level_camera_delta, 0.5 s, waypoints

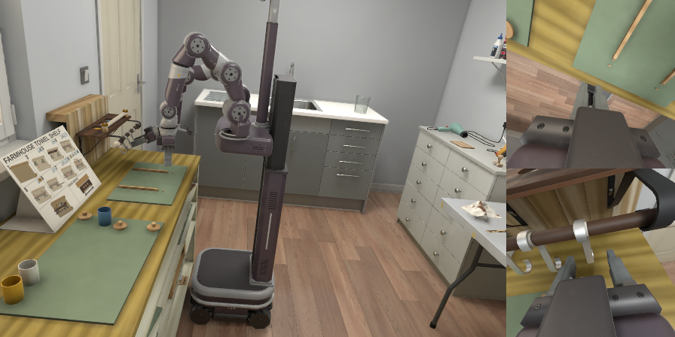R -561 631 1824, -88 47 0, 0 0 100, 60. L -302 565 1418, 0 100 0, -26 0 96, 13. Base. Camera 739, 4 37 93, 99 -10 0

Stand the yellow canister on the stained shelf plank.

R597486507500500500500 L500500500 B500500500
